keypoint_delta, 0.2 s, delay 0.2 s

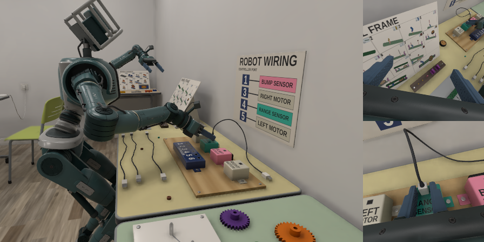R 124 289 920, 82 53 22, 26 0 -96, 24. L -163 38 1537, 64 62 -45, -57 0 -82, 110. Base. Camera 359, 0 24 97, 100 -1 0

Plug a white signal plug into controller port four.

R475481492500500501500500501 L500500500 B500500500
